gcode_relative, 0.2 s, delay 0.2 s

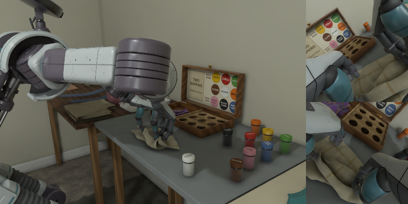R 473 -328 45, -37 3 -93, 92 -10 -37, 0, tips 23 57 150, 31 68 153, 6 67 153. L 544 -185 33, 13 -5 -99, -94 32 -14, 59, tips 21 -18 153, 30 -97 154, 5 -98 155. Base. Camera -131 -1148 497, 56 78 -28, 81 -59 -4

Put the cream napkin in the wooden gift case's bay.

T2 G91 G1 X0.2 Y0.1 Z-4.8 A1.4 B4.1 C0.1 S54.4
T2 M100 (thumb) 1.0 -2.8 0.0
